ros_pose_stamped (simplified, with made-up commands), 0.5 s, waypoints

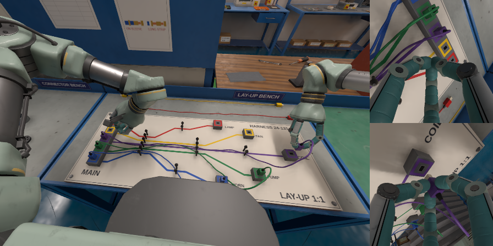R 419 -370 910, -58 3 -82, -82 -6 57, 11, tips 0 -11 144, 15 5 145, -13 5 145. L 415 284 931, 0 64 -77, 0 77 64, 0, tips 0 6 146, 5 -3 147, -6 -3 147. Base. Camera 104 7 1341, 66 7 -75, 10 -99 0
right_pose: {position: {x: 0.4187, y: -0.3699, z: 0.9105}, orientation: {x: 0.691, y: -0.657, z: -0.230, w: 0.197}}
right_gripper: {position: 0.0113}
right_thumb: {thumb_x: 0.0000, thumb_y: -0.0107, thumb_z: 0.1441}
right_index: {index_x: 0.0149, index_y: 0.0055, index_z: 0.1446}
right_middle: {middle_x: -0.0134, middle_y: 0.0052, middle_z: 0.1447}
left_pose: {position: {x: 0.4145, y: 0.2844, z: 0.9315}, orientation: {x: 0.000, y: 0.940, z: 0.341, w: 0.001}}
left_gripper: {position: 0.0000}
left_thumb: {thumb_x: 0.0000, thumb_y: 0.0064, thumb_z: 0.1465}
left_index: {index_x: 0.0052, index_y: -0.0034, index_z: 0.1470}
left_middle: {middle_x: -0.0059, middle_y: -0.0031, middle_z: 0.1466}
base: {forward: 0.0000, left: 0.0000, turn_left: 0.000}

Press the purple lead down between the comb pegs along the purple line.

right_pose: {position: {x: 0.4193, y: -0.3705, z: 0.9018}, orientation: {x: 0.691, y: -0.657, z: -0.229, w: 0.196}}
right_gripper: {position: 0.0000}
right_thumb: {thumb_x: 0.0000, thumb_y: -0.0108, thumb_z: 0.1439}
right_index: {index_x: -0.0041, index_y: 0.0025, index_z: 0.1346}
right_middle: {middle_x: 0.0057, middle_y: 0.0015, middle_z: 0.1347}
left_pose: {position: {x: 0.4143, y: 0.2845, z: 0.9324}, orientation: {x: -0.001, y: 0.939, z: 0.343, w: 0.000}}
left_thumb: {thumb_x: 0.0000, thumb_y: 0.0038, thumb_z: 0.1446}
left_index: {index_x: 0.0009, index_y: -0.0016, index_z: 0.1443}
left_middle: {middle_x: -0.0019, middle_y: -0.0003, middle_z: 0.1439}
base: {forward: 0.0000, left: -0.0001, turn_left: 0.000}
